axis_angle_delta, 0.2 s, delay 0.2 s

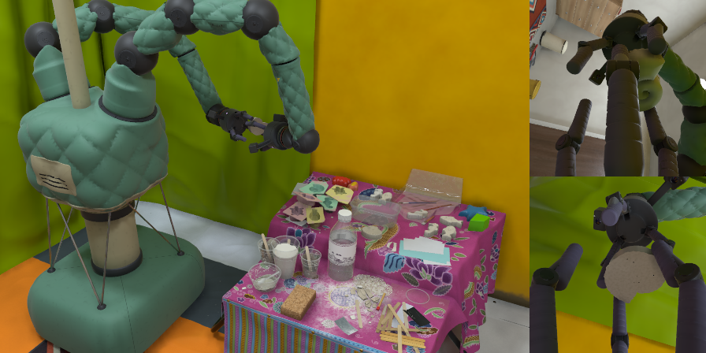R 291 -408 395, 44 88 -20, -55 44 71, 74. L 283 -393 399, -48 -87 7, 74 -36 56, 67. Camera -949 -1107 948, 79 43 -45, 47 -88 -1

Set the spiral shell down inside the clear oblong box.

right position: -0.1 -0.1 0.0; rotation: -0.52 0.64 -0.56 0.2; gripper: 9.1
left position: 0.0 0.0 0.0; rotation: 0.24 -0.97 0.05 0.1; gripper: 2.7
